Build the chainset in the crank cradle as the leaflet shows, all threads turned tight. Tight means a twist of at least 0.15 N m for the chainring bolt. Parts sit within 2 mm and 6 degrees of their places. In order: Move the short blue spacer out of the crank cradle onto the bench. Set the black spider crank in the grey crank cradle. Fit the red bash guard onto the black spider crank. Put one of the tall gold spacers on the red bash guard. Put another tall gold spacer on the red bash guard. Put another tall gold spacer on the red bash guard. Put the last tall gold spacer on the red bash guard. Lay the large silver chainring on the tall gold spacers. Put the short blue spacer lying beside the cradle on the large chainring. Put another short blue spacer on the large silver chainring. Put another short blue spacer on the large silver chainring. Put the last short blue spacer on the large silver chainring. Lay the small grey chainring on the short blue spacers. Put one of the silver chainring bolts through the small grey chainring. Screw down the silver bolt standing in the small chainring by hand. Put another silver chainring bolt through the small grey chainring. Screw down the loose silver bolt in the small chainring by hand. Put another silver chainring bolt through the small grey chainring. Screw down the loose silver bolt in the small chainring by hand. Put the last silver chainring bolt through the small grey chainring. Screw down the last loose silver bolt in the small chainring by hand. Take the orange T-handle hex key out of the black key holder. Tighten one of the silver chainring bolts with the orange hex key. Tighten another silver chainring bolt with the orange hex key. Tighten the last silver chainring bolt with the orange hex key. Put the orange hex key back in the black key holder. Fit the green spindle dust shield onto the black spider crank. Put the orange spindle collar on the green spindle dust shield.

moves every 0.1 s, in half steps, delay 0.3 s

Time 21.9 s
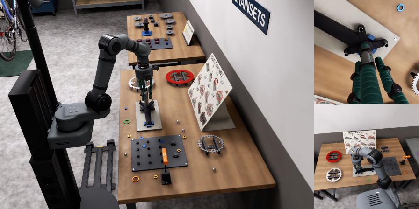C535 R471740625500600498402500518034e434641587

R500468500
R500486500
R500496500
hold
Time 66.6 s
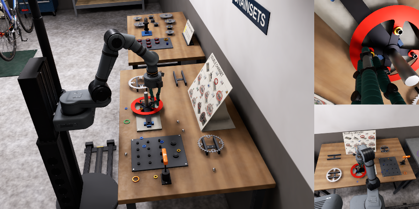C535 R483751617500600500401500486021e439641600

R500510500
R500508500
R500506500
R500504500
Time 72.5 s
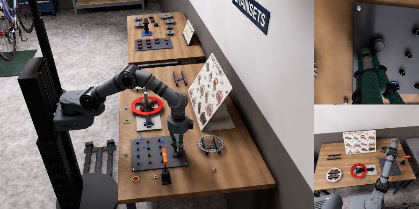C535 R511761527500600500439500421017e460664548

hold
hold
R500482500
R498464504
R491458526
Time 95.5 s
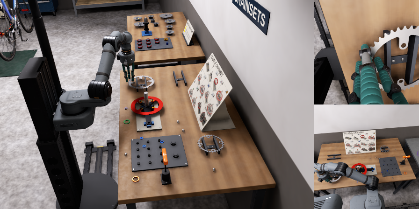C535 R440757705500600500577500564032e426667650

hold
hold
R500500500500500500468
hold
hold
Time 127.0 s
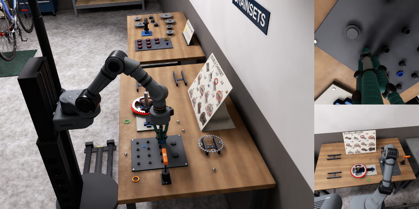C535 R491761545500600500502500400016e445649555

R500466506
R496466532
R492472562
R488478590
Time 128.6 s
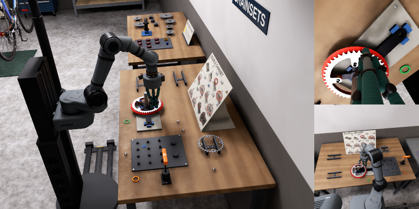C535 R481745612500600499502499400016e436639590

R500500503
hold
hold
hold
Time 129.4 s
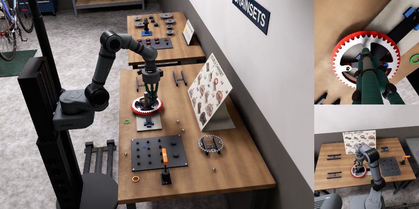C535 R480745617500600500502500400016e436640593

R499510498
R500510500
R500510500
R500508500
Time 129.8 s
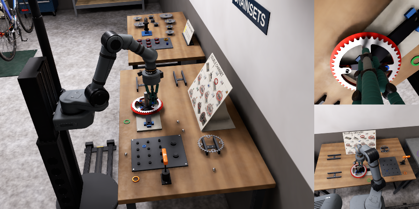C535 R481747616500600500502500400016e437640593

R500508500
R500508500
R500508500
R500508500
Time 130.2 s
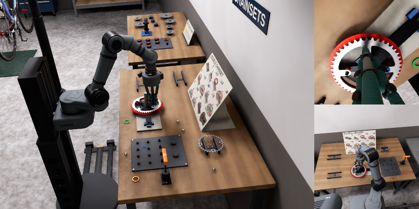C535 R481749616500600500502500400016e438641594

R500508500
hold
R500502500
R500504500
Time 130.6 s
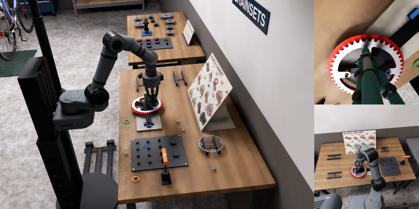C535 R481751616500600500502500400016e439641594

hold
R500504500
R500504500
R500506500
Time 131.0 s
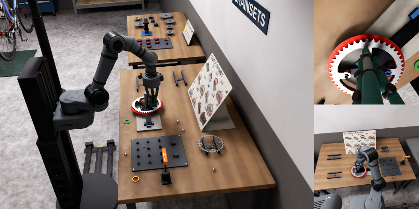C535 R480752616500600500502500400016e439641594

R500506500
R500504500
hold
hold
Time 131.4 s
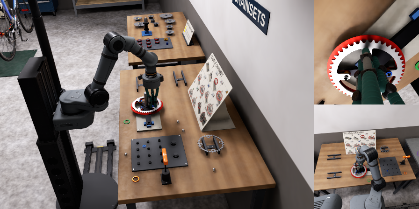C535 R480753616500600500502500400016e439642594

R500502500500500500510
R500502500500500500506
hold
hold
hold
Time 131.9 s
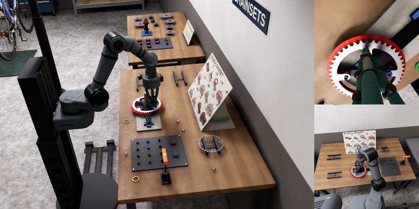C535 R480753616500600500502500400019e439642594

hold
R500484497
R499470490
R493472458500494500500
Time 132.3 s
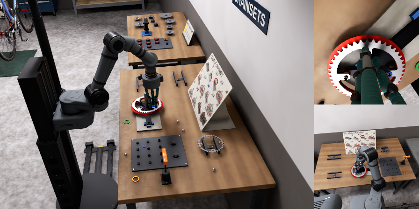C535 R480753616500600500502500400022e439642595

R489484423500488500500
R485496397501484502500
R485504384501482502500
R484510380500480500500
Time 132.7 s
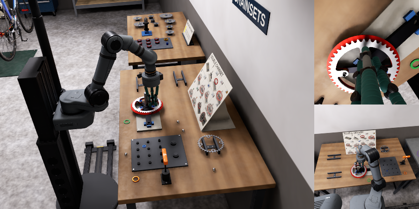C535 R479748610500600500505500400022e435639588

R481512379497482500500
R482508381497482500500
R484506380498482501500
R484508380500480500500
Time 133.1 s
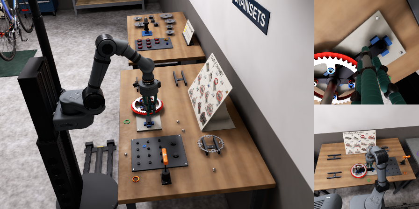C535 R475749581500600500521500402022e430638573

R482508381500480500500
R484506392497484500500
R486506407497486500500
R491508434497490500500
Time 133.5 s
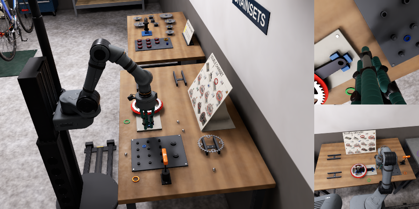C535 R472751558500600501533501406022e426639559

R496508461497494500500
R500504484
R500502497
R500500500500500500500
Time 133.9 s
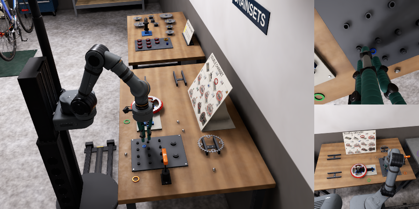C535 R469752540500600501541500409022e426640551

hold
hold
R494512500
R487524498
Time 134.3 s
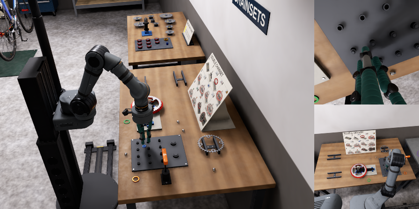C535 R469753539500600500542500409022e426640551

R489526496
R496524498
R500522500
R500520500
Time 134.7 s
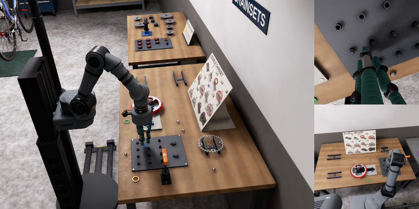C535 R468756538500600500542500409022e427641550

hold
hold
R500500500
R500502500500500500491
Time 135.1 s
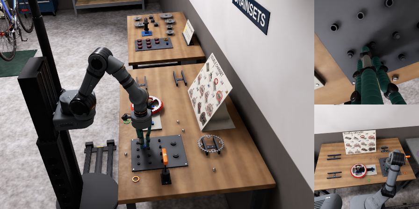C535 R467761538500600500542500409022e429642549

hold
R500500500
hold
hold
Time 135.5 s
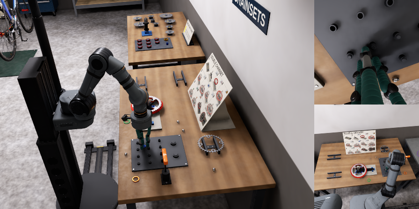C535 R467761538500600500542500409018e429642549

R500500500500500500495
hold
hold
R500482500
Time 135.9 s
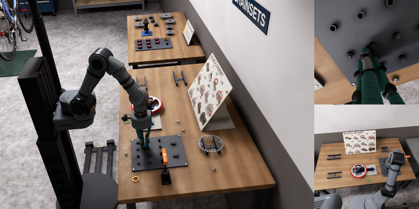C535 R467761538500600500542500409016e429642549

R501464504
R502458527
R506460553500502500500
R511462583498506501500
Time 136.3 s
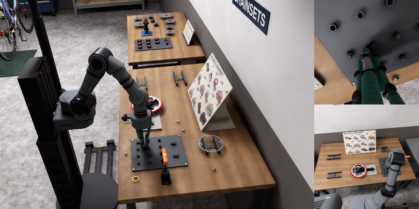C535 R467757539500600500542500409016e427641550

R513464605500506503500e489488549
R513466613501506502500
R513466613503508500500
R514466615503508500500
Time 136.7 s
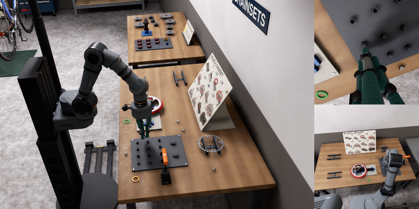C535 R470748555500600499539499408016e423637560

R514466615501506502500
R513466613501506502500
R514464615503508500500
R514462615502508499500
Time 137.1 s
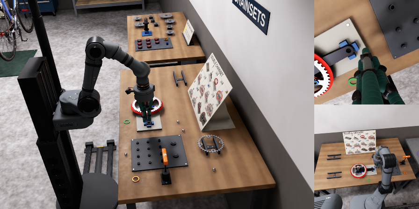C535 R472741577500600499534499406016e422636571

R514462612500506500500
R513470613501506502500
R514480615501506502500
R517498615502508499500
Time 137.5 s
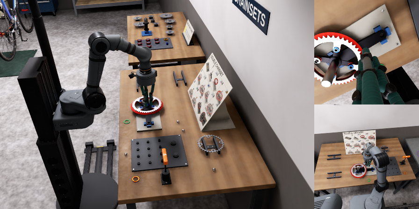C535 R475733603500600499529499404016e425636583

R516518608502508499500
R509550572
R505574530
R501566504
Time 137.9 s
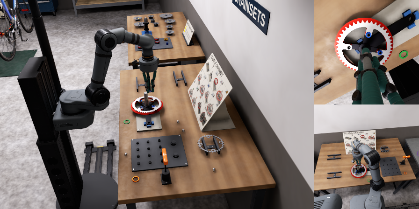C535 R478730628499600499524499403016e433638599

R502542496
R500520497
hold
hold
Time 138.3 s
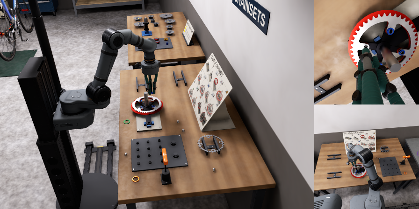C535 R479744635500600500523500403016e438641604

hold
hold
R500502500
R500506500
R500508500
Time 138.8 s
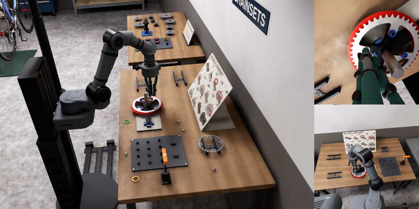C535 R479745635500600500523500403016e438641604

R502510499
R502510499
R500510500
R500508500
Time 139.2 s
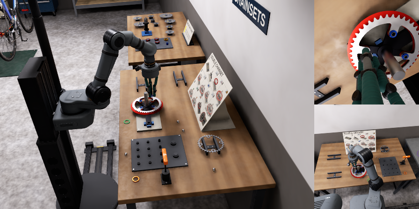C535 R479746635500600500523500403016e438642604

R500508500
R500510500
R500510500
R500508500
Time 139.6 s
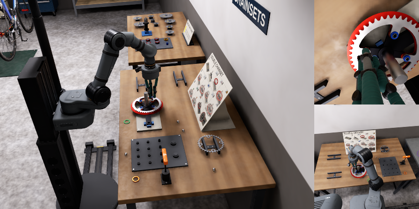C535 R479748635500600500523500403016e439642604

R500508500
R500508500
R500506500
R500504500
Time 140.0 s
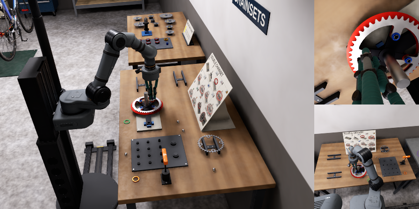C535 R479750635500600500523500403016e440643605

hold
R500504500
hold
R500504500
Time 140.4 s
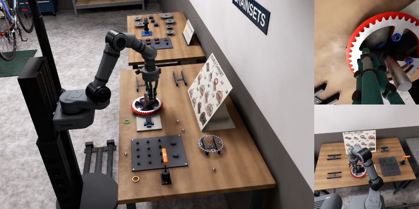C535 R479751635500600500523500403016e440643605

R500504500
R500506500
hold
R500504500
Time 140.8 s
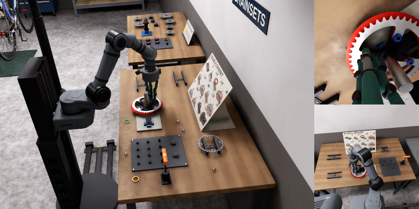C535 R479752635500600500523500403016e441644606

hold
R500500500
hold
hold
hold
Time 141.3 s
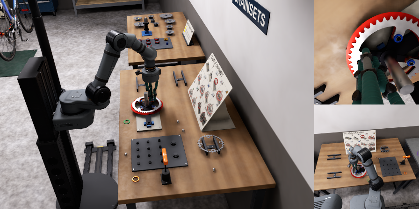C535 R479753635500600500523500403016e441644606

hold
hold
R500500500500500500510
R500500500500500500506
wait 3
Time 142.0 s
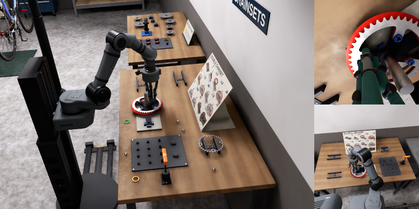C535 R479753635500600500523500403019e441644606

hold
R500484500
R500464500
R500446500
R500434500
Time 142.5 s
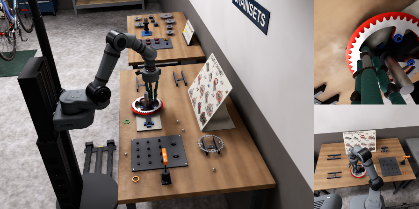C535 R479752635500600500523500403022e440643605

R500430500
R500432500
R500446500
R500464500
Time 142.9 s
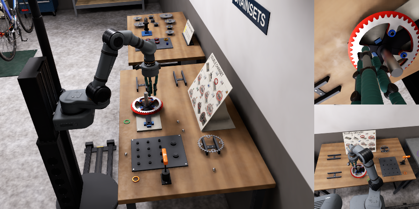C535 R479738635500600500523500403022e435640602

R500482500
hold
hold
hold
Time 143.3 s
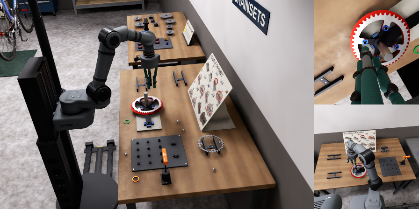C535 R479729635500600500523500403022e433638601

hold
B500494500
B500483500
B500471500
B500460500
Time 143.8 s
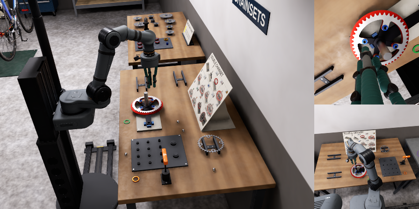C535 R479729634500600500523500403022e433638600

B500451500
B501444499
B501439499
B500437500
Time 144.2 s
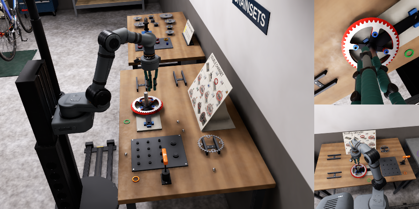C535 R480729618500600500523500403022e434638584

B500436500
B501438500
B501442500
B500448500
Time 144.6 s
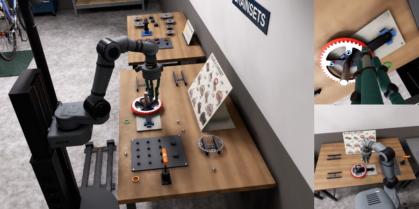C535 R482729590500600500522500403022e436638556

B500455499
B500465499
B501476500
B501487500
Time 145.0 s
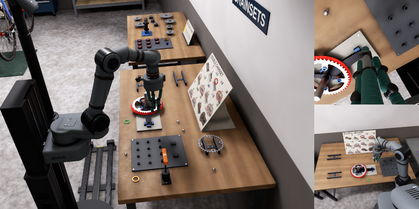C535 R484729566500600500522500403022e438638532

hold
hold
hold
hold
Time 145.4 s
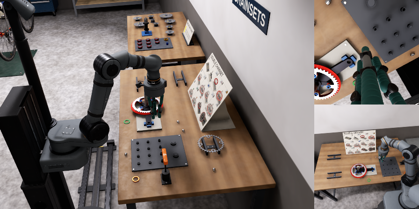C535 R485729559500600500522500403022e439638525

hold
hold
hold
hold
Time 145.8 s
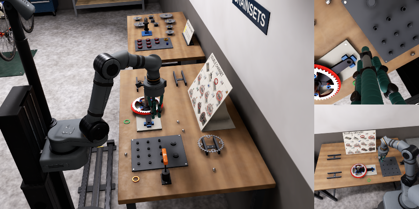C535 R485729559500600500522500403022e439638526

R510504497500488500497
R522508492500474500500
R537514484500458500500
R551520480500444500500
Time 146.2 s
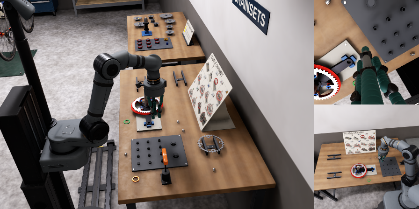C535 R486729559500600500526500403022e440639526

R561524476502434499500
R566526475502426499500
R566526472500424497500
R564526474500424497500
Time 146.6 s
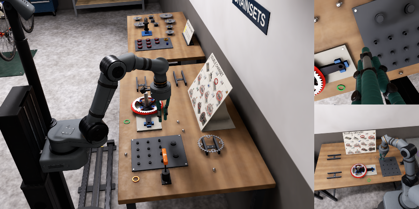C535 R498734554499600500567501426019e448643526

R566526475500422497500
R567526474500422497500
R567524474500424497500
R567524474500424497500
